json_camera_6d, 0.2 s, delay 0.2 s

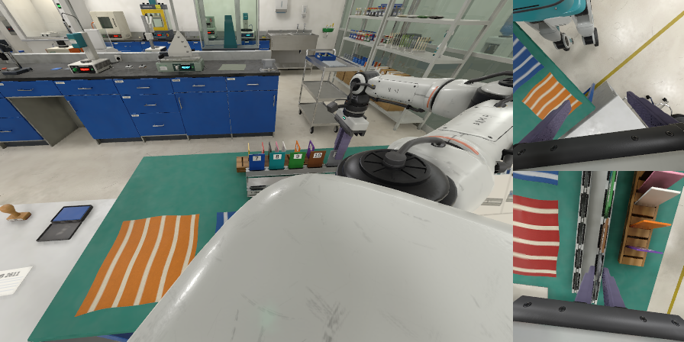R 314 -65 700, -1 74 67, -7 -67 74, 18. L -377 211 83, 0 74 67, -47 59 -66, 128. Base. Head -62 42. Camera 550, 0 -74 -67
{"right": {"position": [0.314, -0.065, 0.700], "rotation": [-0.997, 0.045, -0.057, -0.073, -0.668, 0.740], "gripper": 0.018}, "left": {"position": [-0.377, 0.211, 0.083], "rotation": [0.884, 0.313, -0.348, -0.468, 0.591, -0.657], "gripper": 0.128}, "base": [0.000, 0.000, 0.000], "head": [-1.082, 0.731]}

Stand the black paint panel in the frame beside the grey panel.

{"right": {"position": [0.314, -0.077, 0.689], "rotation": [-0.997, 0.052, -0.058, -0.077, -0.668, 0.740], "gripper": 0.018}, "left": {"position": [-0.378, 0.211, 0.083], "rotation": [0.884, 0.313, -0.348, -0.468, 0.591, -0.657], "gripper": 0.128}, "base": [0.000, 0.000, 0.000], "head": [-1.081, 0.731]}
